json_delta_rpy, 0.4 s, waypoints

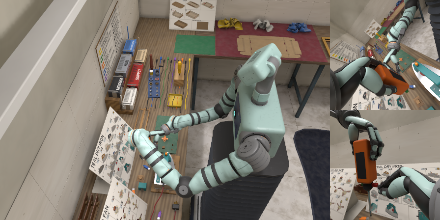R 487 23 232, 25 83 -50, 93 -7 35, 0, tips 12 34 104, 20 39 104, 5 41 105. L 489 63 316, 1 1 -100, 0 100 1, 36, tips 14 -12 105, 21 -60 105, 5 -60 106. Base. Camera 289 884 1487, 8 -67 -74, -99 -11 -1

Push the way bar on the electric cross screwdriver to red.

{"right": {"position": {"x": -0.3, "y": 8.5, "z": 0.4}, "thumb": {"thumb_x": 0.8, "thumb_y": 3.7, "thumb_z": -1.2}, "index": {"index_x": 0.0, "index_y": 1.2, "index_z": -0.3}, "middle": {"middle_x": -0.1, "middle_y": -0.9, "middle_z": -0.6}}, "left": {"position": {"x": -0.3, "y": -0.3, "z": 1.0}, "rotation": {"roll": -0.1, "pitch": 0.0, "yaw": 0.0}, "grip": 0.27, "thumb": {"thumb_x": 1.4, "thumb_y": -27.0, "thumb_z": -6.8}, "index": {"index_x": -1.5, "index_y": 13.8, "index_z": -4.0}, "middle": {"middle_x": -0.8, "middle_y": 13.0, "middle_z": -4.6}}, "base": {"forward": 0.0, "left": 0.1, "turn_left": 0.0}}
